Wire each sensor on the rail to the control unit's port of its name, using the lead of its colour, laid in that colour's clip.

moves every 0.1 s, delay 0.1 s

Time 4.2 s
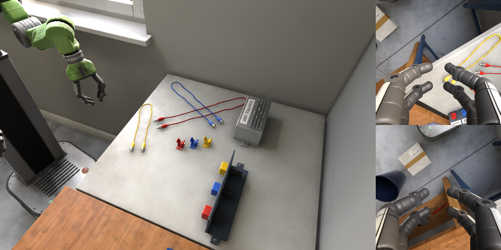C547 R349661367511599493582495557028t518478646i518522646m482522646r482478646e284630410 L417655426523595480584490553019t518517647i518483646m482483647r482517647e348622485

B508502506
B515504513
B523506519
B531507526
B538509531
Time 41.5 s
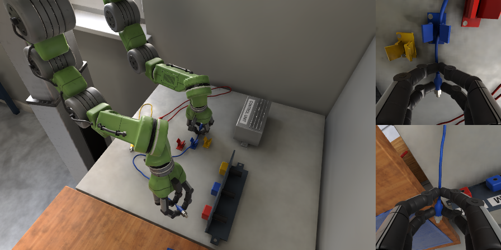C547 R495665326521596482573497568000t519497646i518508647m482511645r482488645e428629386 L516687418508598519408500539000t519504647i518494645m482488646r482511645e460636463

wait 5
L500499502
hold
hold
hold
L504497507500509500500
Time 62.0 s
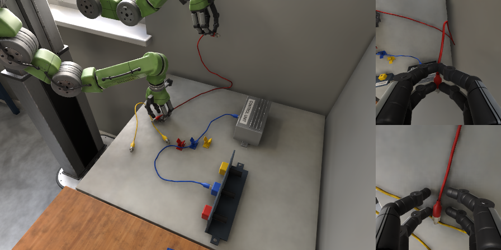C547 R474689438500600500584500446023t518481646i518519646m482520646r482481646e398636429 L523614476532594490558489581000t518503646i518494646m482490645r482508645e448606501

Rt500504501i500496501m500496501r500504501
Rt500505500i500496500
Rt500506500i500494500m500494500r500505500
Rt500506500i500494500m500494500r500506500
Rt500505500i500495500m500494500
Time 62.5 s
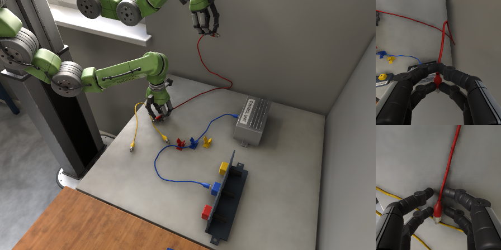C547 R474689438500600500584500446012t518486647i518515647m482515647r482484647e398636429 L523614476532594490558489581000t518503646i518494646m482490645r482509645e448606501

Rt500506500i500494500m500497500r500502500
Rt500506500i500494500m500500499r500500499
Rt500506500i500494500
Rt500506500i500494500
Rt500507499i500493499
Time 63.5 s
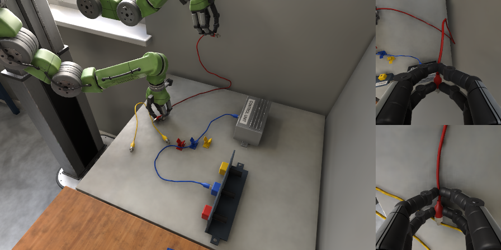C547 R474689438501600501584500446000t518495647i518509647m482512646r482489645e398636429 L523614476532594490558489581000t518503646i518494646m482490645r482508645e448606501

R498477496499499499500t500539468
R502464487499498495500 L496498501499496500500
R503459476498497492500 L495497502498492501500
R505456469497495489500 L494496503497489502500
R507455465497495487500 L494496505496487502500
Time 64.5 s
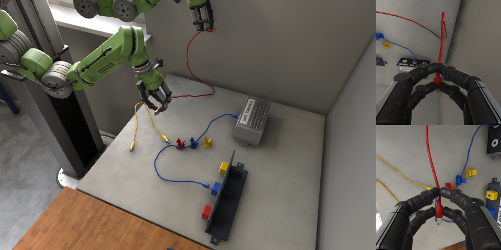C547 R479649411530595496586471458000t519495647i518509647m482512646r482489645e395631422 L520612480531595490526501597000t518503646i518494646m482490645r482509645e444602503

R493455464495494499500 L494496506495485501500
R491455465494493501500 L494496505496485501500
R490455466494493502500r500548460 L494496505496486500500
R489455466494494502500 L494497505496488500500
R489455466494494501500 L495497504497490500500
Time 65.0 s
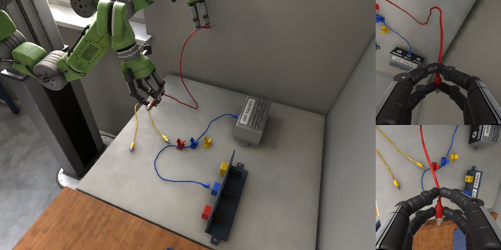C547 R476625392532594491590467471000t519495647i518509647m482512646r482489645e399617415 L517610483532594491499510599000t518503646i518494646m482490645r482509645e441601505

R490460471495494500500 L497498502498494500500
R492468477496495500500
R495482487
R498494495e498490500 Le501501500
R499499500499500500500
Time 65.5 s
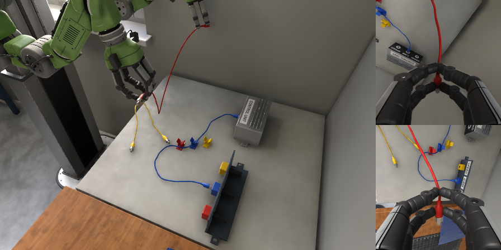C547 R472610380532594488592466481000t519495647i518509647m482512646r482489645e399602410 L516610483533594491492513599000t518503646i518494646m482490645r482509645e440602505

L498499501
hold
hold
hold
hold
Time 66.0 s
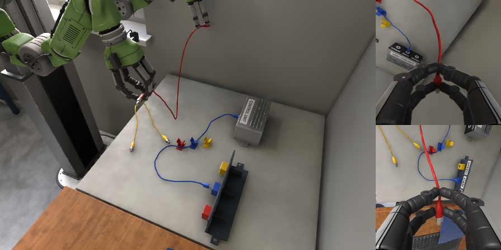C547 R472610380532594487592466481000t519495647i518509647m482512646r482489645e398600411 L516610483533594491492513599000t518503646i518494646m482490645r482509645e440602505

hold
hold
hold
hold
hold
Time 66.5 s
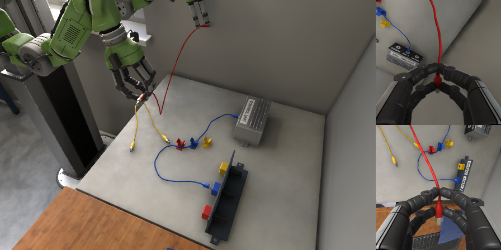C547 R472610380532594487592466481000t519496647i518509647m482512646r482489645e398600411 L516610483533594491492513599000t518503646i518494646m482490645r482509645e440601505

hold
hold
hold
hold
hold
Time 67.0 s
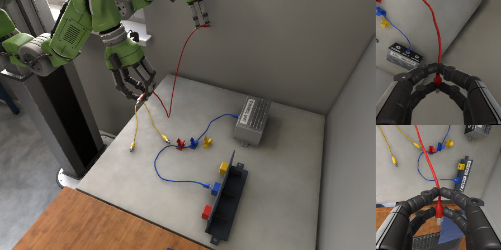C547 R472610380532594487592466481000t519496647i518509647m482512646r482489645e398600411 L516610483533594491492513599000t518503646i518494646m482490645r482509645e440602505

hold
Rt499538469
hold
hold
hold
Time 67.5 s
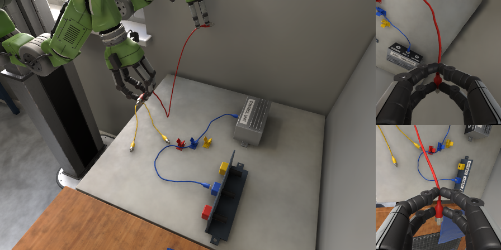C547 R472610380532594487592466481000t519496647i518509647m482512646r482489645e398600411 L516610483533594491492513599000t518503646i518494646m482490645r482509645e440602505

hold
hold
hold
B502499500
B504499500
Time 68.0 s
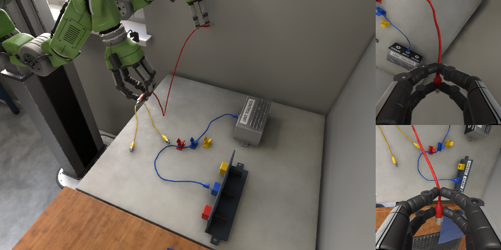C547 R472610380532594487592466481000t519496647i518509647m482512646r482489645e398600411 L516610483533594491492513599000t518503646i518494646m482490645r482509645e440602505

B505498500
B506498500
B507498500
B509498500
B509497500
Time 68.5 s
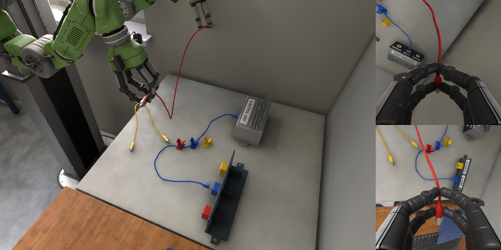C547 R475610378532594487592466481000t519496647i518509647m482512646r482489645e400600409 L519610481533594491492513599000t518503646i518494646m482490645r482509645e442602503

B510496500
B510496499
B510497499
B509497500
B509497500
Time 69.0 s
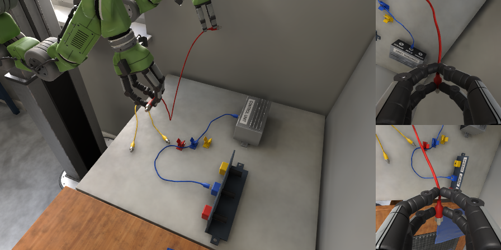C547 R479610374532594487592466481000t518498646i518506646m482512646r482489645e404600405 L523610477533594491492513599000t518503646i518494646m482490645r482509645e446602500

Rt500536471i500451454 B509497500
B508498500
Ri500450453 B507498500
B506498500
B505498500
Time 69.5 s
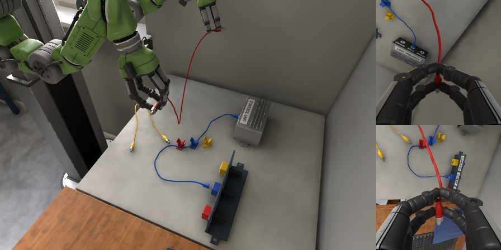C547 R483610371532594487592466481000t518498646i518507646m482512646r482489645e408600402 L527610474533594491492513599000t518503646i518494646m482490645r482509645e450602497

hold
B501500500
hold
B502499500
B503499500
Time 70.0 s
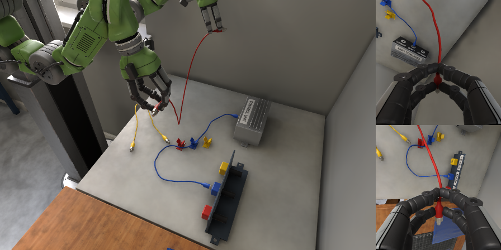C547 R483610370532594487592466481000t518498646i518507647m482512646r482489645e409600401 L527610474533594491492513599000t518503646i518494646m482490645r482509645e451601496

B504499500
B506498500
B507497500
B508497500
B509497499
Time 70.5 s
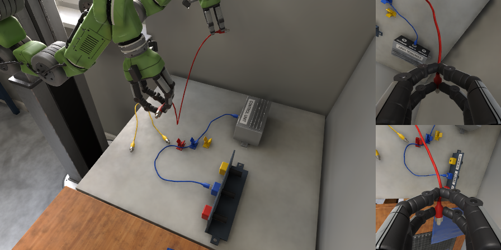C547 R486610368532594487592466481000t518498646i518507647m482512646r482489645e411600399 L530610471533594491492513599000t518503646i518494646m482490645r482509645e453602494

B509497499
B509497500
B510497500
B510497500
B509497500
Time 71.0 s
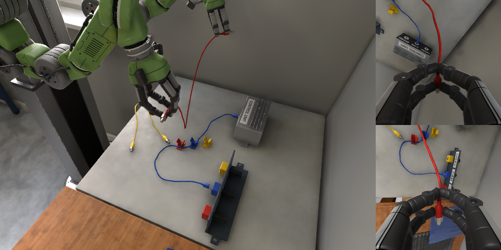C547 R489610364532594487592466481000t519498646i518507647m482512646r482489645e415600396 L534610468533594491492513599000t518503646i518494646m482490645r482509645e457602490

B509497500
B508497500
B507498500
B506498500
B505498500
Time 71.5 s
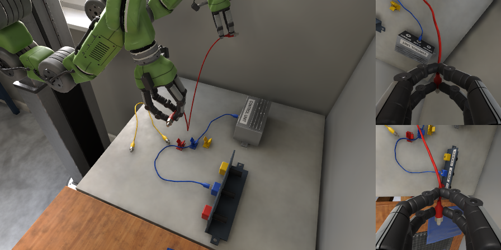C547 R493610361532594487592466481000t519498646i518507647m482512646r482489645e418600393 L537610465533594491492513599000t518503646i518494646m482490645r482509645e461602487

B503499500
B502500500
hold
hold
hold
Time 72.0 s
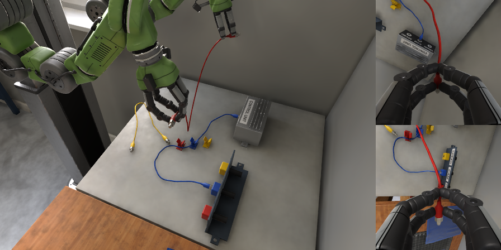C547 R494610361532594487592466481000t519498646i518507647m482512646r482489645e420600392 L538610464533594491492513599000t518503646i518494646m482490645r482509645e462601486

hold
hold
hold
R507502515501499500500 L509505495501504500500
R515504532502497499500 L518511490502507499500e512502494
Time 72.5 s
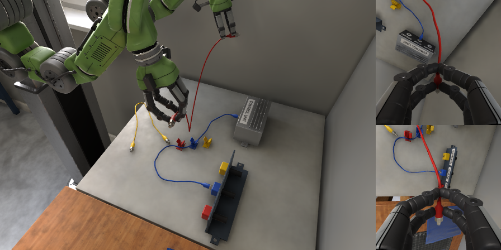C547 R494610361532594487592466481000t519498646i518507647m482512646r482489645e420600392 L539610464533594491493513599000t518503646i518494646m482490645r482509645e462602486

R523507545502495499500e506503506 L516515492502506499500e508504496
R527508552502495500500 L508517496e501508499
R528508557503495499500e510500509 L502517499500501499500e496510501
R528509557504494499500 L499519500
R527510556503495500500 L498527500
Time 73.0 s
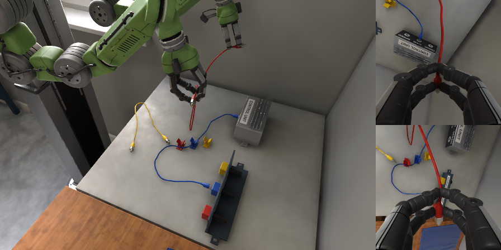C547 R508615387533594494593466487000t519498646i518507647m482512646r482489645e425601399 L545619461532594490500510599000t518503646i518494646m482490645r482509645e465604485

R526515554503497501500 L498539500
R521528547502501506500 L499547500
R513541538500506511500 L499551500
R502551524498512515500 L499547500
R493554510498515517500 L498537500
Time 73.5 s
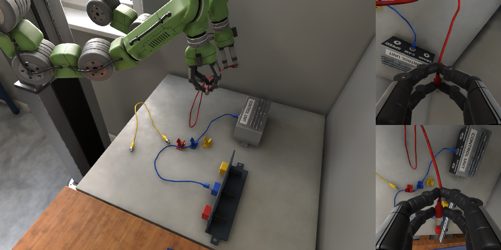C547 R519630412521598495596479484000t518498646i518507647m482512646r482489645e436603409 L545643461532594491500510599000t518503646i518494646m482490645r482508645e460618486

R485552498498514516500 L497520499
R481546489498511512500 L497506499
R478539481498508507500 L498499499500500499500
R477531475497504504500
R476527473497502502500
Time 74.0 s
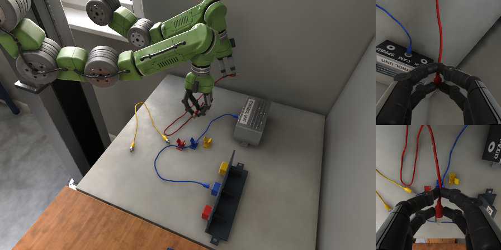C547 R510655408496599489593500464000t518498646i518507647m482512646r482489645e438610410 L545650461533594490500510599000t518503646i518494646m482490645r482509645e457624487

R476526473497501501500
R476525473496501501500
R477525473496501502500
R478524475496502502500
R480521478
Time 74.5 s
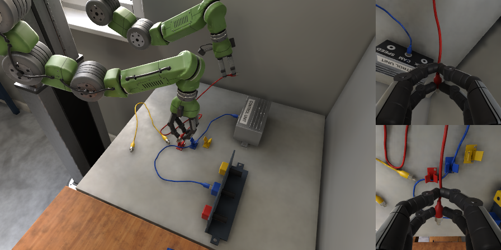C547 R498669393493598483592500462000t518498646i518507647m482512646r482489645e427620405 L545650461533594490500510599000t518503646i518494646m482490645r482509645e457624487

R487512487498501500500
R495504495499500500500
hold
hold
hold
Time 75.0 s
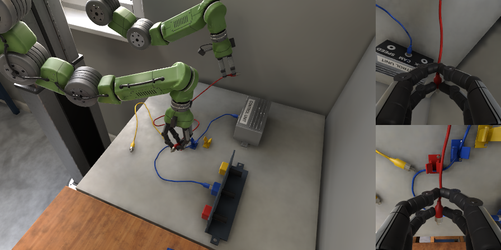C547 R494674388492598481592500461000t518498646i518507647m482512646r482489645e422624404 L545650461533594490500510599000t518503646i518494646m482490645r482509645e457624487

hold
hold
hold
hold
hold
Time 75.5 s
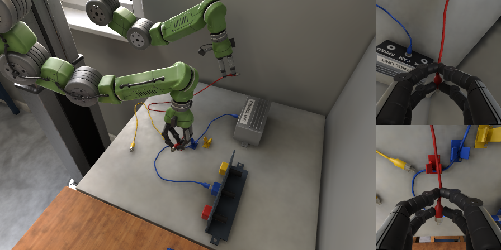C547 R494674388492598481592500461000t518498646i518507647m482512646r482489645e422624404 L545650461533594490500510599000t518503646i518494646m482490645r482508645e457624487

hold
hold
R495508495 L499507500
R491516490 L499516500
R490520489 L498524500
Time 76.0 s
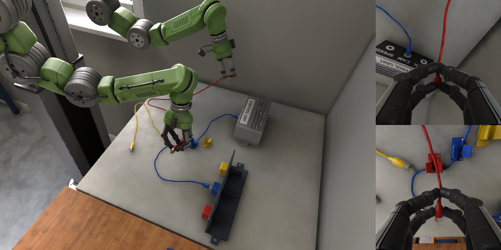C547 R493676387492598481592500461000t518498646i518507647m482512646r482489645e422625404 L545653461533594490500510599000t518503646i518494646m482490645r482508645e456624487

R492520490e494505497 L498526500
R494520492 L498525500
R496518494 L499519500
R498511497 L499511500
hold
